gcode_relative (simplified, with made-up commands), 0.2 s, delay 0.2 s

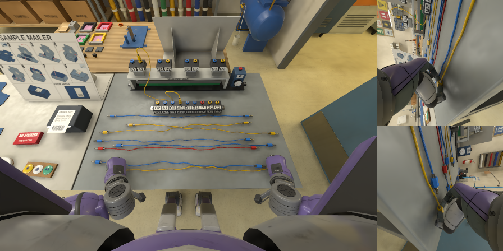R 201 -385 2, 4 -71 -71, 100 8 -3, 3, tips 17 34 106, 18 60 107, 7 44 66, -10 42 58. L 188 322 2, -4 71 -71, -100 -4 2, 2, tips 18 -34 106, 19 -60 107, 7 -43 66, -10 -40 59. Base. Head 0 63. Camera 118 0 560, 45 0 -89, 0 -100 0

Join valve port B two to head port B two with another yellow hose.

T1 G91 G1 X-1.4 Y-0.5 Z0.7 A0.0 B0.0 C0.0 S0.0
T1 M100 (thumb) 1.1 2.4 -1.2
T1 M100 (index) 1.1 -0.8 -0.7
T1 M100 (middle) 0.0 1.0 -1.6
T2 G91 G1 X-1.4 Y-0.5 Z-0.2 A0.0 B0.0 C0.0 S0.5
T2 M100 (thumb) 0.1 -1.1 -1.0
T2 M100 (index) -0.7 0.0 -1.0
T2 M100 (middle) 0.0 -1.1 -1.6
T2 M100 (ring) 0.0 -1.0 -1.0
